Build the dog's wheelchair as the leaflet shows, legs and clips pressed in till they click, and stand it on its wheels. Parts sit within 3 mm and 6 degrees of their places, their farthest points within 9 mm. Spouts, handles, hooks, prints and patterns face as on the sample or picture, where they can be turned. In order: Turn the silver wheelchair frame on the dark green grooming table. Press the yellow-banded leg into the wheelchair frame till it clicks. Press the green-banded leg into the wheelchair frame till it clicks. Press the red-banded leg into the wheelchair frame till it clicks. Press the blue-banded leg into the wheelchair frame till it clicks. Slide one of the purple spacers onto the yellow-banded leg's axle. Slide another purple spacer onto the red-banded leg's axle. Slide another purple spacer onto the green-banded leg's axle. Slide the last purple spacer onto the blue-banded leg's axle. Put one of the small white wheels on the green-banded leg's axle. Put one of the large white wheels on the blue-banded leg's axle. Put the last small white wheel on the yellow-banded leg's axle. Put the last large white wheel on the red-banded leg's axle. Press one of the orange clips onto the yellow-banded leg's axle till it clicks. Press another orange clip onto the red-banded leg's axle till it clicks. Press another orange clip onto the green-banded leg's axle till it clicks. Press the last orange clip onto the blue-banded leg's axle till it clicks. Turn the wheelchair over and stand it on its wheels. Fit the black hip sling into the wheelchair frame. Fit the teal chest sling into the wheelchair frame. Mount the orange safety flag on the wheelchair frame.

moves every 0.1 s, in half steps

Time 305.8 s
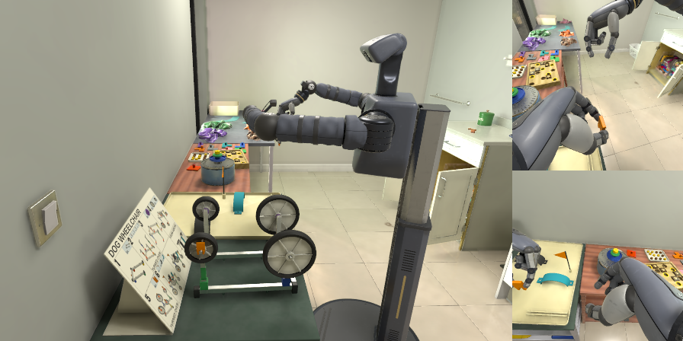C520 R535589670487587452403500526016t515525625i515569626m506543574r490540566l478539560e643566688 L525602625562578505509500400009t515470624i515438625m507455562r490457556l478458551e509562520

hold
hold
hold
B500500495
B500500486
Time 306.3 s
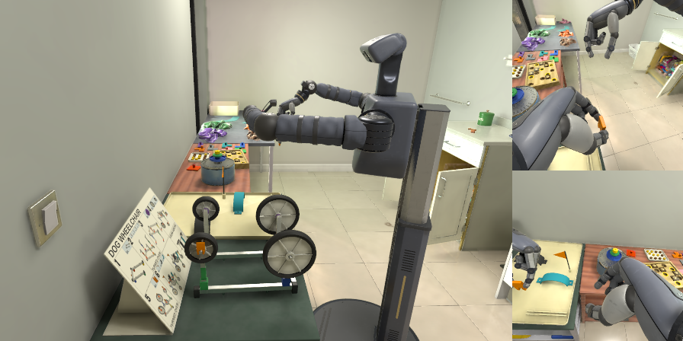C520 R536589670487587452404500527016t515525625i515569626m506543574r490540566l478539560e643566688 L525602626563578505508500400009t515470624i515438625m507455562r490457556l478458551e509563521

B500500475
R503500502 B500500466
R505500503500502500500 L503500502 B500500457
L503500502 B500500450
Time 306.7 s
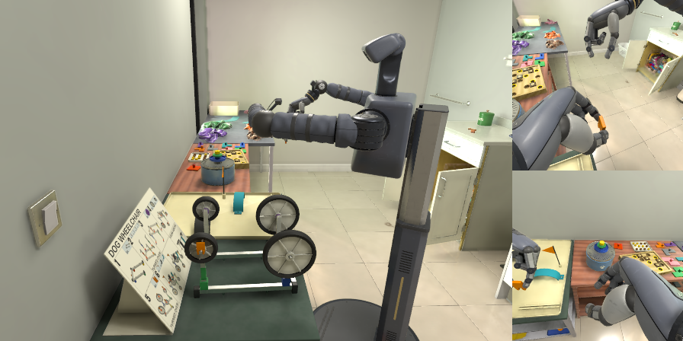C520 R550589680481587454408500539016t515525625i515569626m506543574r490540566l478539560e657566685 L535602637563578498496500400009t515470624i515438625m507455562r490457556l478458551e507563532

B500500443
B500500436
B500500430
R503500499 B500500427
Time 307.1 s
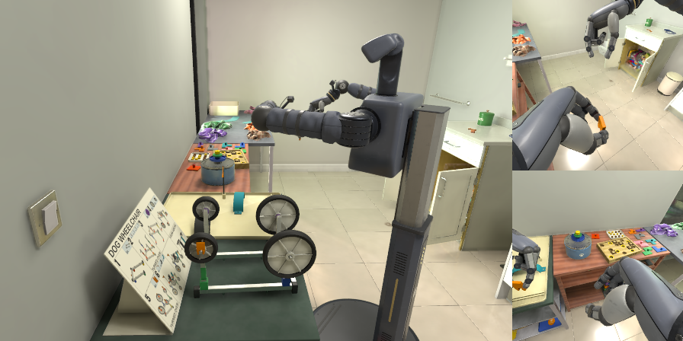C520 R579589693472587459418500557016t515525625i515569626m506543574r490540566l478539560e684566677 L555602654561578485476500403009t515470624i515438625m507455562r490457556l478458551e506563556

B500500424
R503498499 L503498499 B500500422
B500500421
B500500422
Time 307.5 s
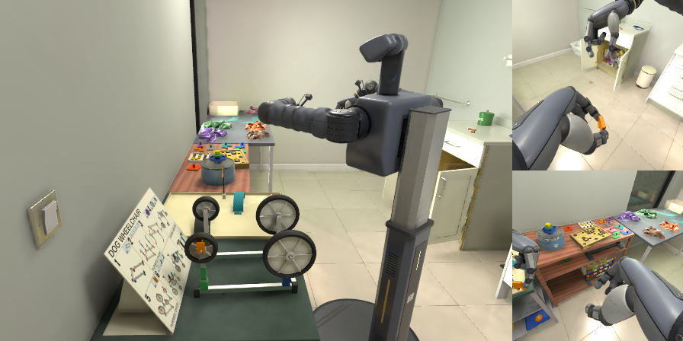C520 R615589700463587467434500575016t515525625i515569626m506543574r490540566l478539560e713566659 L583602668556578471453500411009t515470624i515438625m507455562r490457556l478458551e512563584

B500500423
R498500499 B500500426
L498500499 B500500431
B500500437
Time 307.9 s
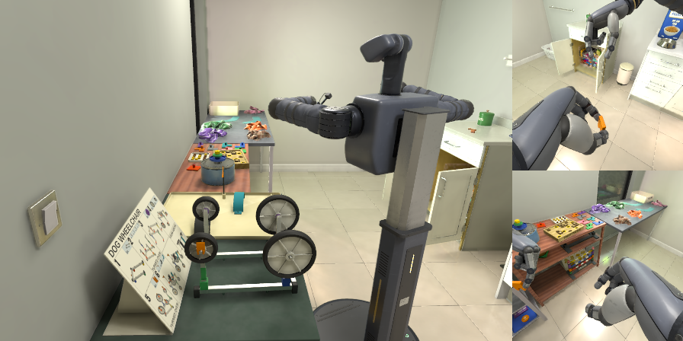C520 R649589698456587476452500588016t515525625i515569626m506543574r490540566l478539560e736566636 L611602674548578459435500424009t515470624i515438625m507455562r490457556l478458551e523563609

B500500443
B500500451
B500500459
R496500499 B500500468
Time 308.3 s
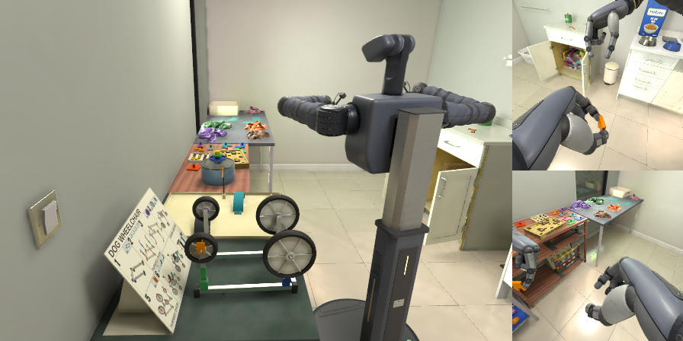C520 R671589693453587482465500594016t515525625i515569626m506543574r490540566l478539560e748566618 L629602675541578452425500434009t515470624i515438625m507455562r490457556l478458551e534563625

L496500499 B500500477
B500500486
R494498501 L496500499 B498500495
B491500500
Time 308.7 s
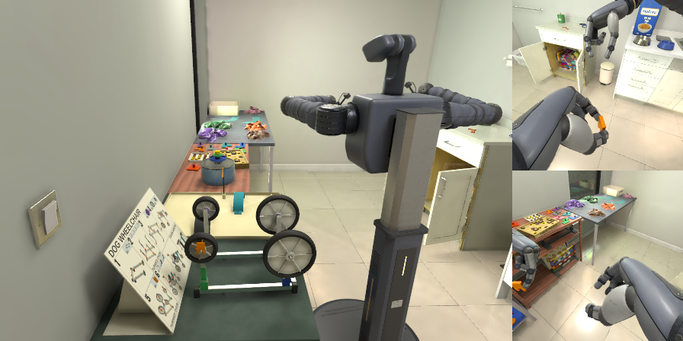C520 R675589691453587484468500595016t515525625i515569626m506543574r490540566l478539560e751566612 L633602674540578451422500437009t515470624i515438625m507455562r490457556l478458551e537563629

B479500501
R503496492 B467500500
B456500500
B447500500
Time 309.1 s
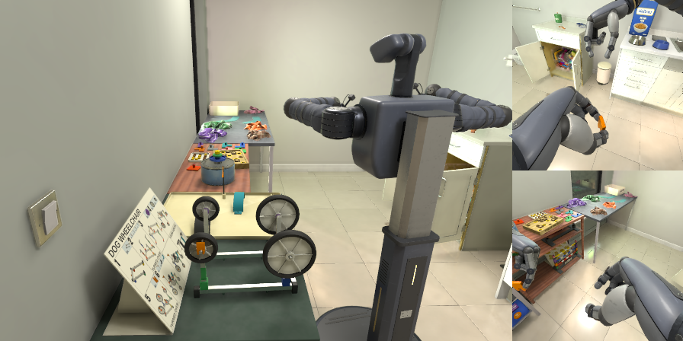C520 R679589676453587484468500595016t515525625i515569626m506543574r490540566l478539560e754566599 L637602659540578451422500437009t515470624i515438625m507455562r490457556l478458551e540563615

B441500500
B439500499
B440500499
B442500500
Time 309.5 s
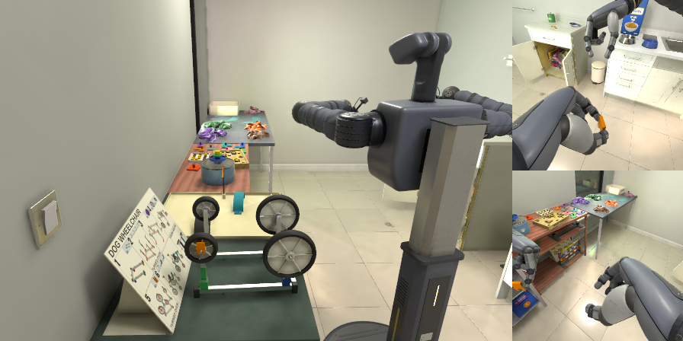C520 R686589649453587484468500595016t515525625i515569626m506543574r490540566l478539560e761566573 L643602632540578451422500437009t515470624i515438625m507455562r490457556l478458551e547563590

B448500500
B457500500
B467500500
B479500500
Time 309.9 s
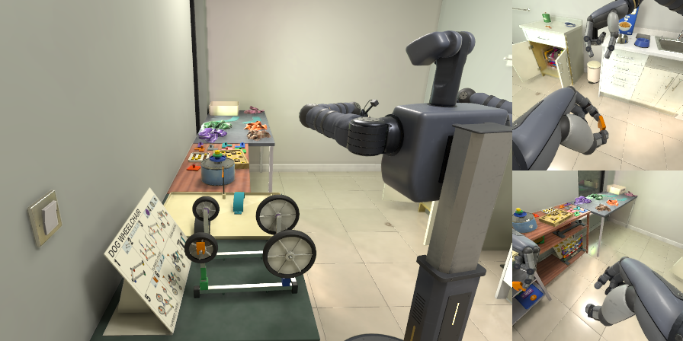C520 R690589631453587485468500595016t515525625i515569626m506543574r490540566l478539560e766566553 L648601614540578451422500437009t515470624i515438625m507455562r490457556l478458551e552563570

B492500500
B499500504
B501500510
B501500519
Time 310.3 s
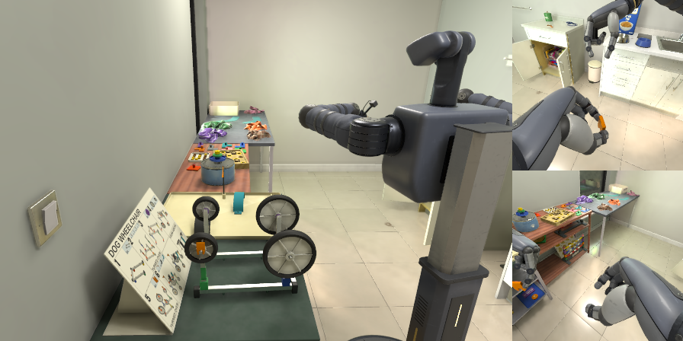C520 R688589632453587483467500594016t515525625i515569626m506543574r490540566l478539560e765566553 L645602615540578452424500435009t515470624i515438625m507455562r490457556l478458551e551563567

B500500526
R495498497500498500500 L496498495 B499500533
R496498499 L497498498 B500500540
B500500547
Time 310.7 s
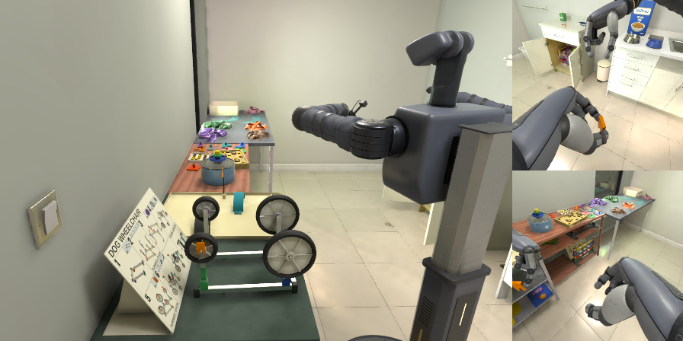C520 R671589636455586478456500590016t515525625i515569626m506543574r490540566l478539560e758566566 L631602614546578457431500427009t515470624i515438625m507455562r490457556l478458551e543563558

B500500552
L497500501 B500500557
B500500562
B500500567
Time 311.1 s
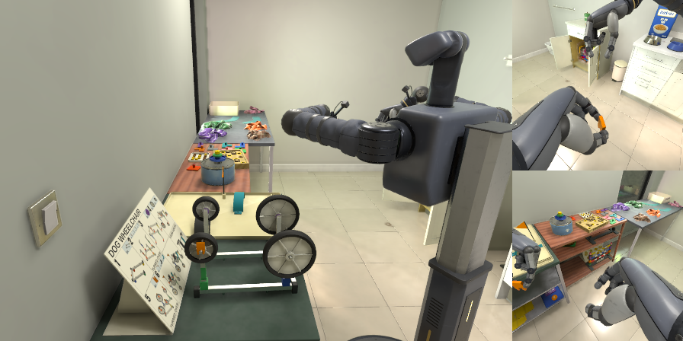C520 R643589639460586470440500580016t515525625i515569626m506543574r490540566l478539560e742566585 L608602610553578466446500416009t515470624i515438625m507455562r490457556l478458551e533563540

R497500498 B500500572
L498500499 B500500575
B500500577
B500500579
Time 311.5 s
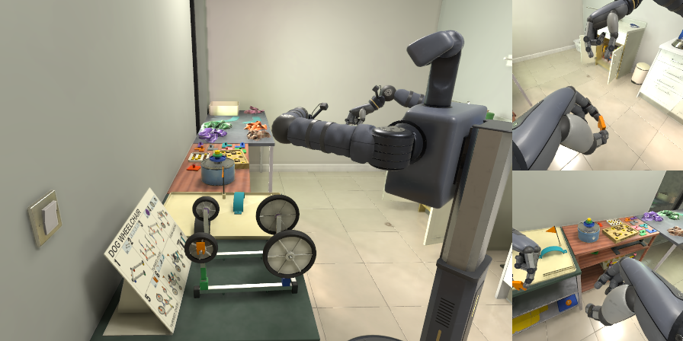C520 R607589636468587461423500564016t515525625i515569626m506543574r490540566l478539560e717566606 L580602599559578479467500406009t515470624i515438625m507455562r490457556l478458551e523563514

B500500581
B500500582
B500500582
B500500581
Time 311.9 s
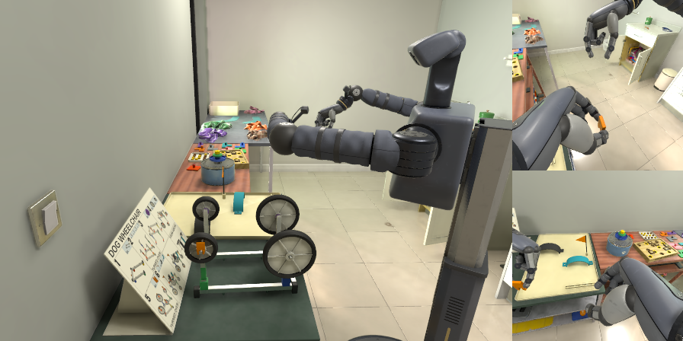C520 R571589623479587454409500542016t515525625i515569626m506543574r490540566l478539560e685566621 L554602580563578494491500400009t515470624i515438625m507455562r490457556l478458551e520563483

B500500580
B500500578
B500500575
B500500572
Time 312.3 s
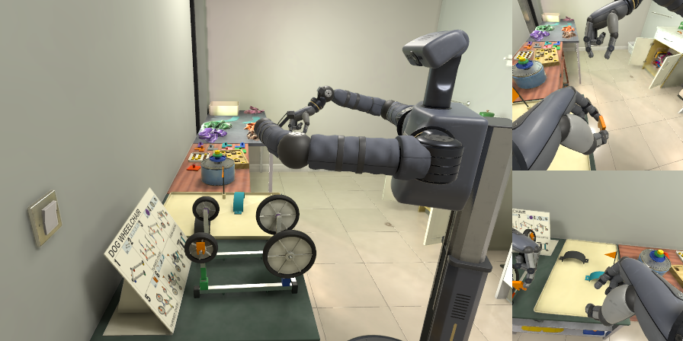C520 R541589602491587451402500520016t515525625i515569626m506543574r490540566l478539560e651566628 L534602557562578510515500401009t515470624i515438625m507455562r490457556l478458551e525563455

B500500568
B500500563
R502498501 B500500558
B500500553
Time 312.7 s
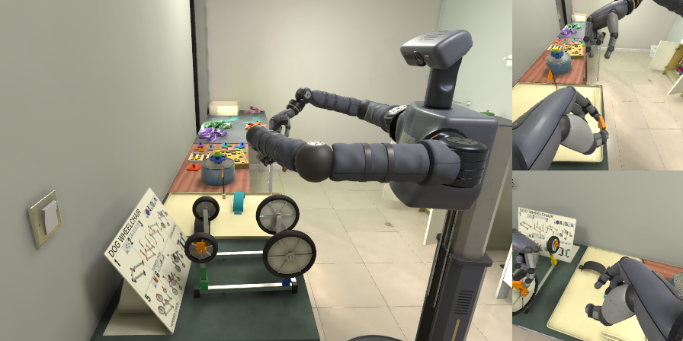C520 R521589581500587450400500500016t515525625i515569626m506543574r490540566l478539560e623566627 L523602536559578521534500406009t515470624i515438625m507455562r490457556l478458551e534563432

L502500501 B500500547
R502500501 B500500540
B500500533
B500500526
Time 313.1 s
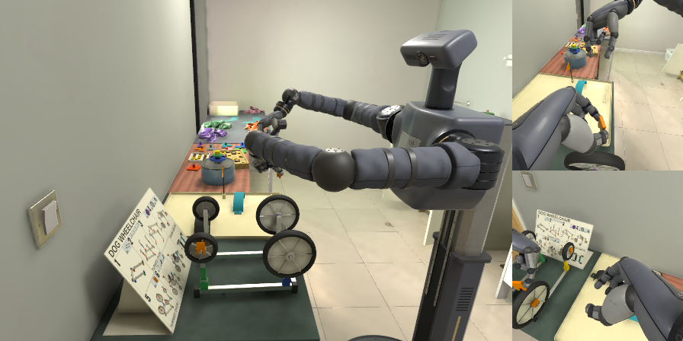C520 R511589567506587450401500489016t515525625i515569626m506543574r490540566l478539560e605566624 L518602521556578528545500411009t515470624i515438625m507455562r490457556l478458551e542563419

B500500519
R501500503 L501500503 B500500512
R502500504
hold
